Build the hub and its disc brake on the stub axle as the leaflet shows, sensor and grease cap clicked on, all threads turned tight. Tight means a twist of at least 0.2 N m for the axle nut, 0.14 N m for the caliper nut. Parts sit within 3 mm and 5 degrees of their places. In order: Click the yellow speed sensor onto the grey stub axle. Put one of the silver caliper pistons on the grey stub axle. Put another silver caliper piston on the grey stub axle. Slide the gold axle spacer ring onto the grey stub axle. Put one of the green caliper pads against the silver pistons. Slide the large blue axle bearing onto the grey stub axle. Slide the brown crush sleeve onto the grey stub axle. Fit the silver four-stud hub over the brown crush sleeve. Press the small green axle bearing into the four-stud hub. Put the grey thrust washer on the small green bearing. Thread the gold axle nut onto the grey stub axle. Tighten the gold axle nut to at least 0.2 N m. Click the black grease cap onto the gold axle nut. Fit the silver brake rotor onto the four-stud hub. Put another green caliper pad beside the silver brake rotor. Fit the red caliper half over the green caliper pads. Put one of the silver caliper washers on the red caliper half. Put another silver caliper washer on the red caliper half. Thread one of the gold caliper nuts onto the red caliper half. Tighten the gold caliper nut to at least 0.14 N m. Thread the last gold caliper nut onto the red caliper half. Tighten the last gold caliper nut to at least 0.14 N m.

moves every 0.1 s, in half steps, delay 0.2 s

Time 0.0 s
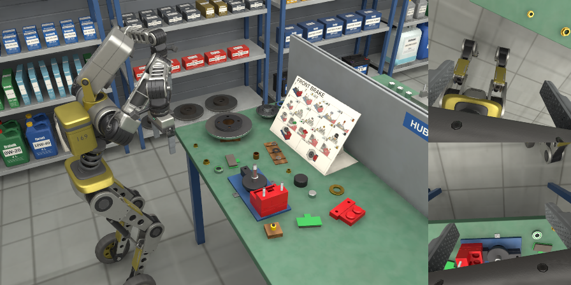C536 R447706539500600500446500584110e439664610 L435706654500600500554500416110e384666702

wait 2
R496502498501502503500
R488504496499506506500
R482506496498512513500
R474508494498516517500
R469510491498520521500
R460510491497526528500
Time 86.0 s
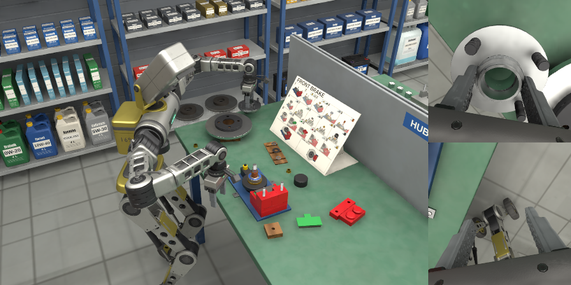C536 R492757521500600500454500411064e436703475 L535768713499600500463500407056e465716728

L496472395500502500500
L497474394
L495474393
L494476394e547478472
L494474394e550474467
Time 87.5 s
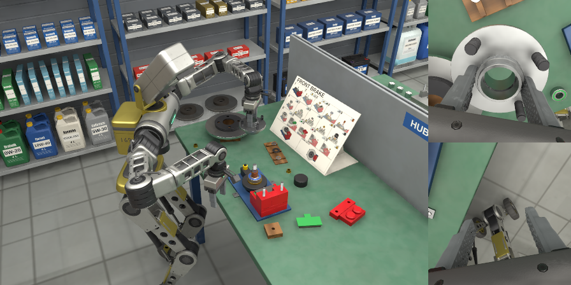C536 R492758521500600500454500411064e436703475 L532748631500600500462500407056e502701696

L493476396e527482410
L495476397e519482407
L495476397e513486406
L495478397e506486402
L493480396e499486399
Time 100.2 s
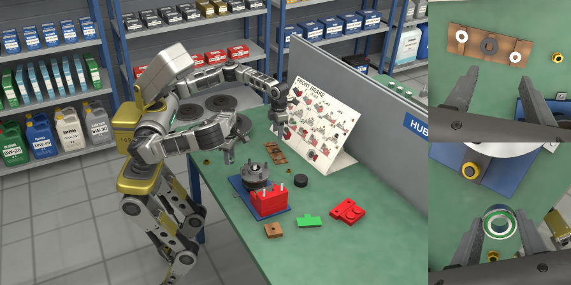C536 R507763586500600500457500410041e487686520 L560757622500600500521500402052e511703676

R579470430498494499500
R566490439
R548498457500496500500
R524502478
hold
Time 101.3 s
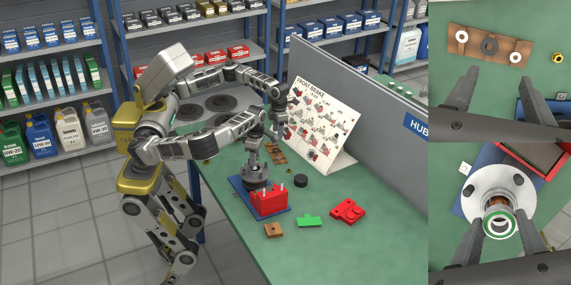C536 R529751566500600500462500408041e483688511 L560757622500600500521500402052e511703676

R499542502
R500530500
R500514500
hold
hold
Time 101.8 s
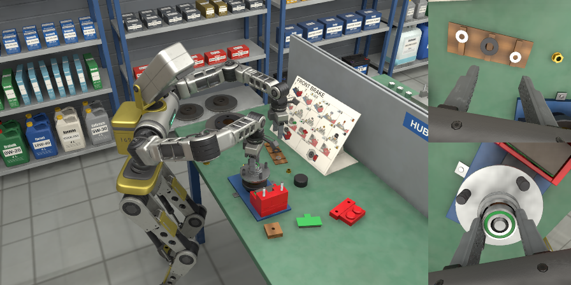C536 R529758566500600500462500408041e485690511 L559757622500600500521500402052e511703676

R502508501
R504508502
R501508503
R498508504
R496508503
R496508500
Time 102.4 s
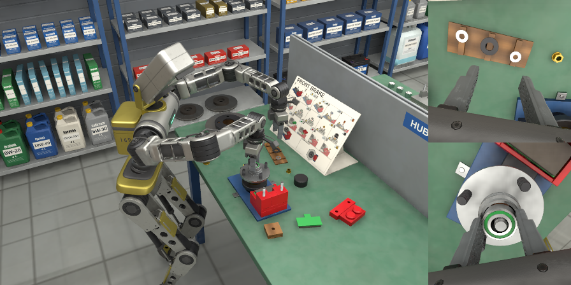C536 R530758566500600501462500408041e485690511 L559757622500600500521500402052e511703676

hold
R495508497499500502500
R497508496
R499508497
R501508498
R503508499
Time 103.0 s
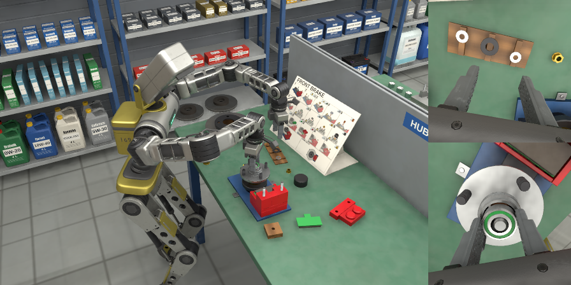C536 R529758566501600501462501408041e484690511 L560757622500600500521500402052e511703676

hold
R502508501
hold
R500508500
R498508499
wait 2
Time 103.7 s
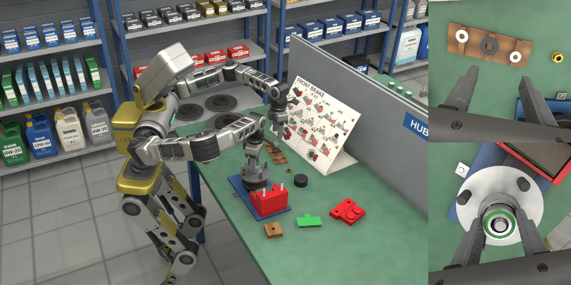C536 R529758566500600500462500408041e485690511 L559757622500600500521500402052e511703676

R498504499
R498502499499500502512
hold
hold
hold
R502496501498500499500
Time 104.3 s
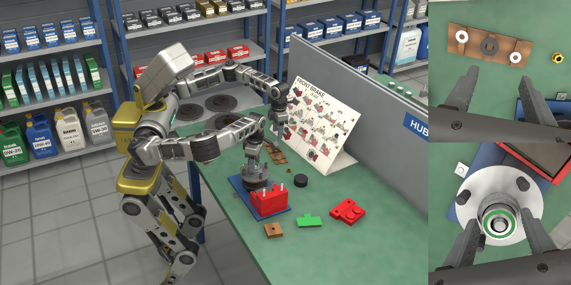C536 R529758566500600500462500408053e485691511 L560757622500600500521500402052e511703676

R503484499497500496500
R505472498497500492500
R508476497495500484500
R511488496492500480500
R508496497494500486500
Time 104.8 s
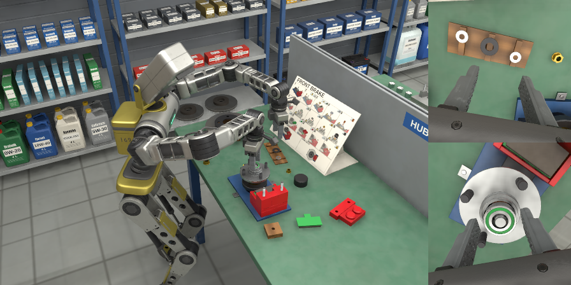C536 R530754566504600498462500408053e484689511 L560757622500600500521500402052e511703676

hold
hold
R500500500500500500467
hold
hold
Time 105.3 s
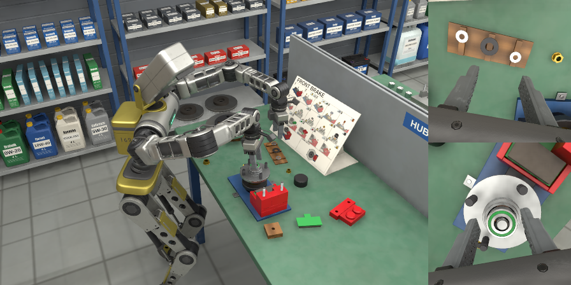C536 R531753566513599495462500408052e483686511 L560757622500600500521500402052e511703676

hold
R500502500
R500512500
R500520500
R500524500
R498530499
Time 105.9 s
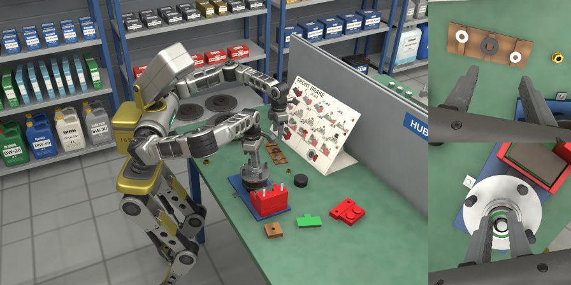C536 R531755566513599495462500408020e483687511 L560757622500600500521500402052e511703676

R497538501
R501536498
R500528500
hold
hold
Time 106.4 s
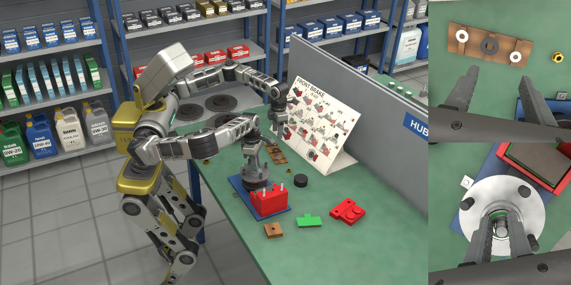C536 R531758566513599495462500408020e484688511 L559757622500600500521500402052e511703676

R501490498 L504532511502500492500
R499456497 L506562523504500484500
R496414494500494500500 L504568529504500482500
R485400481499482502526e467460486 L501556525504500484500
R463440444496454504500 L500534513501500489500
R440492410494428508500
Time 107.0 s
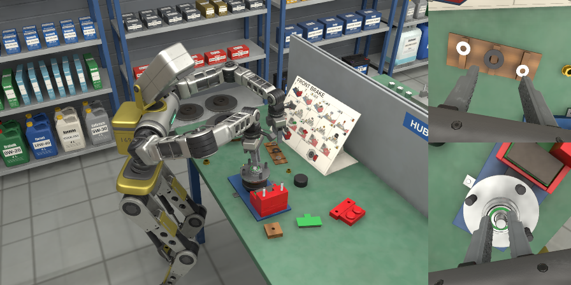C536 R531749565512599495463500407020e481685510 L560767626509600502521500402052e511707681

R428522393495416511500
R428530393495412511500
R429534396493412510500
R427536395496412509500e405554431
R428534393497412510500e394556439
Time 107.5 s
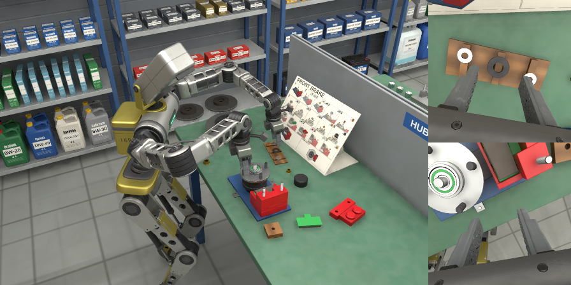C536 R516745542509600497525495403046e464690490 L560772628514599502521500402052e510708684

R429534396498414508500
R431532401498418508500
R438530409499424506500
R453524428499440506500
R468516453498458504500
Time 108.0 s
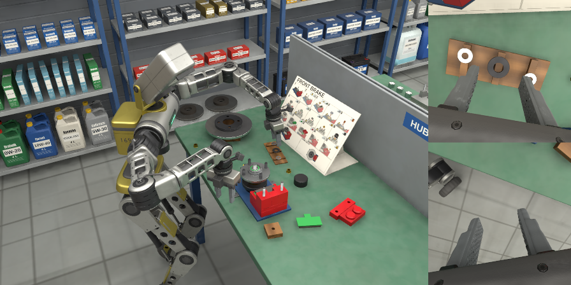C536 R497754515503600500587497451046e436706474 L560772628514599502521499402052e510708684

R485506477499478502500
R495502493
hold
hold
hold
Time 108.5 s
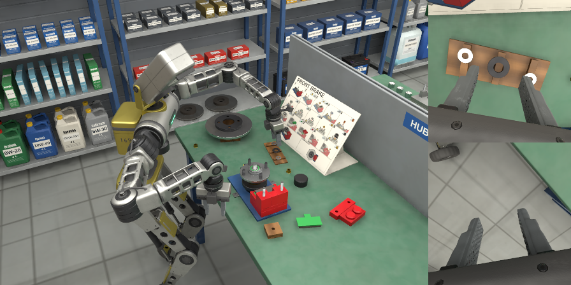C536 R489757503501600500598500482046e425714473 L560772628514599502521499402052e510708684

hold
L501502498
hold
L500502500
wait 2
L502522501e502502496
L502542501
L500546500
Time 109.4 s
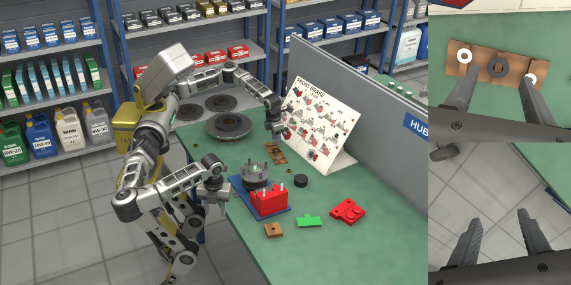C536 R489758503500600500598500482046e425714473 L560772628514599502521500402052e510709684

L500540500
L499532502
L499524502
hold
L500504500
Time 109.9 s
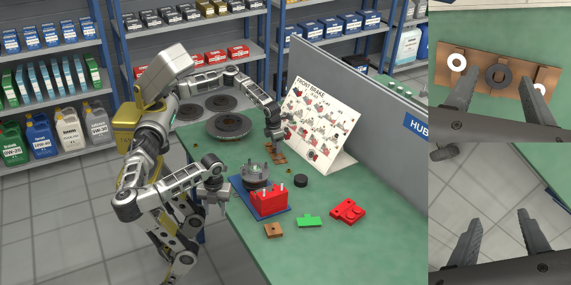C536 R489758503500600500598500482046e425714473 L560782628513599502521500402052e511713683

hold
L500500500500500500460
L500500500500500500460
L500500500500500500460
hold
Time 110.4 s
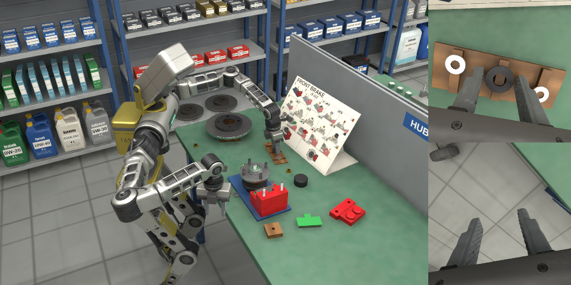C536 R489758503500600500598500482046e425714473 L560784628514599502521500402033e511714683

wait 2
L497474492500502500500
L491446478500504500500
L475436447500508500500
L459442417502514501500e509462455
L450446402502516501500
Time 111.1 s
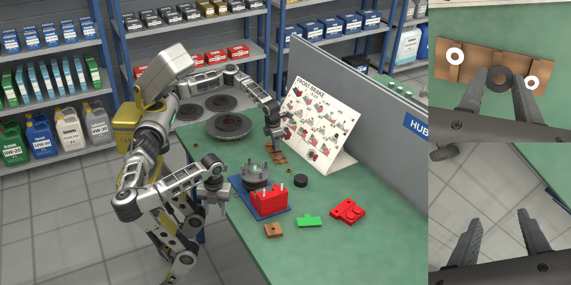C536 R489758503500600500598500482046e425714473 L559777625514599502519499402032e511711682

L450446399500516500500
L450448399497516501500
L450448399499516502500
L450448399500516500500e499470421
L450448399500516500500e493468419
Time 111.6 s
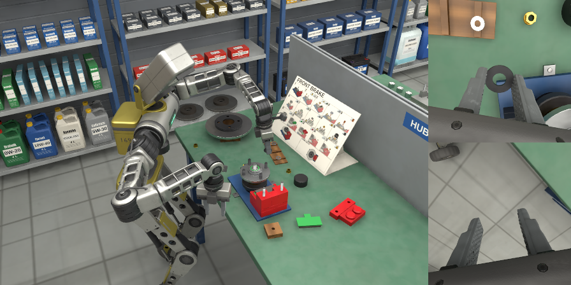C536 R489758503500600500598500482046e425714473 L546762598513599500504500400032e513703667

L451452400498516499500e490474417
L452460403498516499500
L460474422500514500500
L471484446500510500500
L487492471
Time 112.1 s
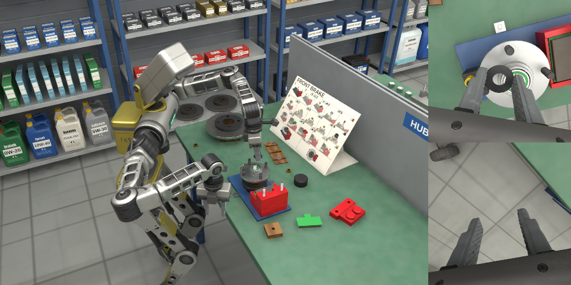C536 R489758503500600500598500482046e425713473 L532750571514599498489500401032e511696645

hold
hold
hold
L500518500
L500536500
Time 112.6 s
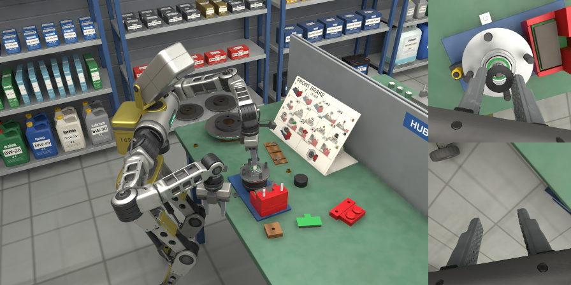C536 R489758503500600500598500482046e425713473 L530748566514599498486500401032e510696638

L500536500
L500524500
L500512500
hold
hold
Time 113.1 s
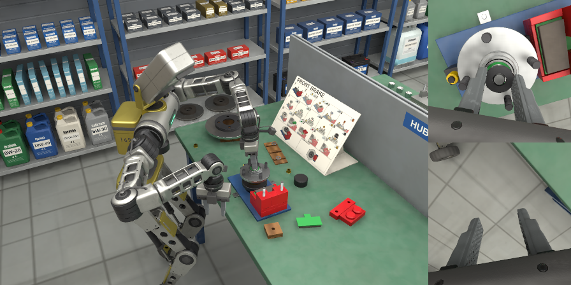C536 R489758503500600500598500482046e425713473 L530755566514599498486500401032e511699638

hold
L500506500
L500512500
L500516500
L500514500
L500508500
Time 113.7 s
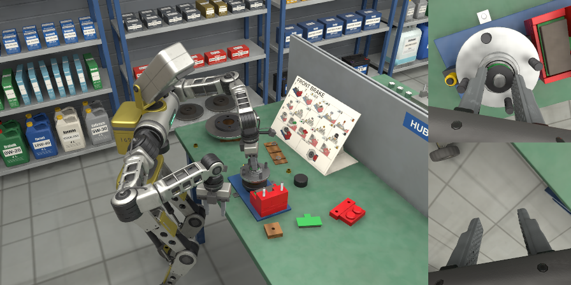C536 R489758503500600500598500482046e425713473 L530757566514599498486500401032e511700638

hold
hold
hold
L500502500499500502512
hold
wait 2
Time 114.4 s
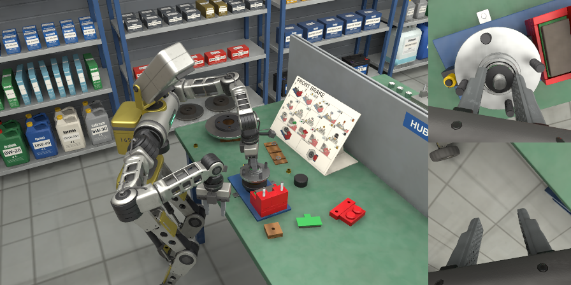C536 R489758503500600500598500482046e425713473 L530758566513599498486499401044e511701638

R500500504500498500500 L502498501
R497504528500492500500 L503478504497498501500e497482505
R495508560500484500500 L508454506495492502500
R491512594500476500500 L527450522482474509500
R491516618500470500500 L547460541470454516496
R490518629500466500500e587452518 L562480555463438526500
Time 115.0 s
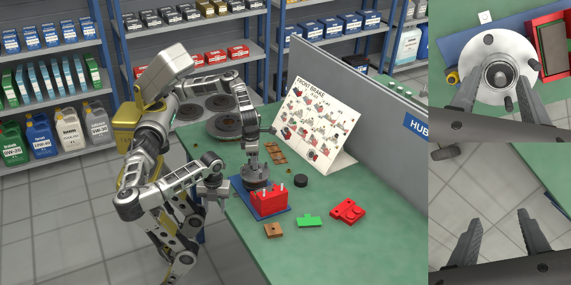C536 R489758510500600500599500488046e427712473 L531753567513599496489497401044e511698640

R487518630500466500500 L566496560461432534500
R488518628500466500500 L568502561461430539500
R487518630502466501500 L570502561463430542500
R489516631502466501500e628460584 L570500561467434548500e499538555
R489518631502466501500e625464604 L570500561470438552500e498534539
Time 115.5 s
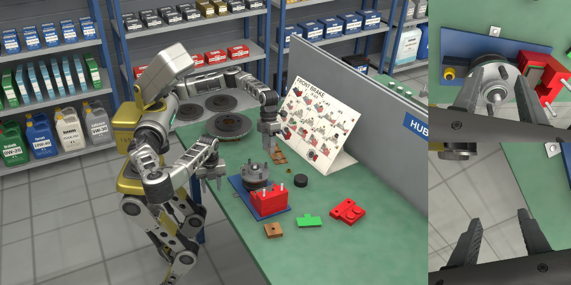C536 R486763539500600499599500515046e452701480 L544748579499595470540473412040e514705663

R489518631502466501500e616478618 L565498557472444553500e499532520
R489518631503464499500e602490628 L557500551477452551500
R491518632503466499500e586498637 L543498539485466539500
R491516632503466499500 L528498525489478526500
R490516629502466501500 L514500512496488513500
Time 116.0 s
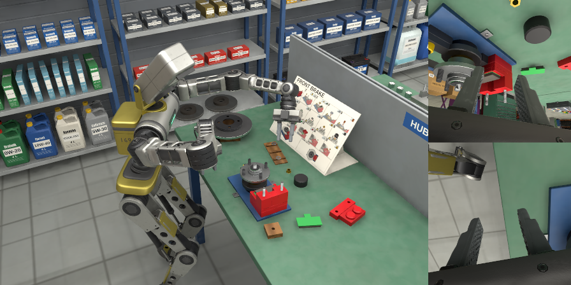C536 R482768578500600499587501549046e484693509 L564748597484576437592490463040e514714671

R491516623500468500500
R493512599501474498500
R497508570503482499500
R500504536503490499500
hold
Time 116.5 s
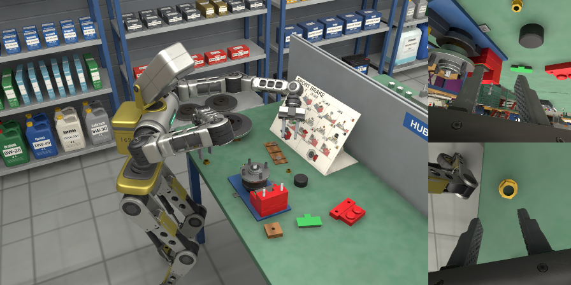C536 R479772607500600499571501570046e497697543 L568748600481571432596500474040e514716670

hold
R502500501
R502504501
R502522501
R500542500500502500500
